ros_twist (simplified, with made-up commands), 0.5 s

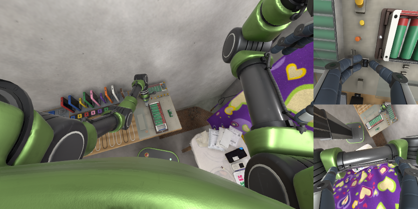R 271 -206 1622, 0 0 -100, 100 0 0, 126, tips 0 -75 146, 12 74 147, -12 74 147. L 517 172 870, 6 3 -100, -90 -43 -7, 16, tips 0 17 145, 12 -17 146, -12 -17 147. Base. Head 10 66. Camera 94 10 1814, 40 7 -91, 17 -99 0

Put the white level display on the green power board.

right_twist: {linear: {x: -0.001, y: 0.000, z: 0.000}, angular: {x: 0.00, y: 0.00, z: 0.00}}
right_gripper: {position: 0.126}
right_thumb: {thumb_x: 0.000, thumb_y: 0.000, thumb_z: 0.000}
right_index: {index_x: 0.000, index_y: 0.000, index_z: 0.000}
right_middle: {middle_x: 0.000, middle_y: 0.000, middle_z: 0.000}
left_twist: {linear: {x: 0.003, y: 0.000, z: -0.001}, angular: {x: 0.00, y: 0.00, z: 0.00}}
left_gripper: {position: 0.000}
left_thumb: {thumb_x: 0.000, thumb_y: -0.015, thumb_z: 0.000}
left_index: {index_x: 0.000, index_y: 0.014, index_z: 0.001}
left_middle: {middle_x: 0.000, middle_y: 0.019, middle_z: 0.000}
cmd_vel: {linear: {x: 0.000, y: 0.000}, angular: {z: 0.000}}
head: {pan: 0.00, tilt: 0.00}
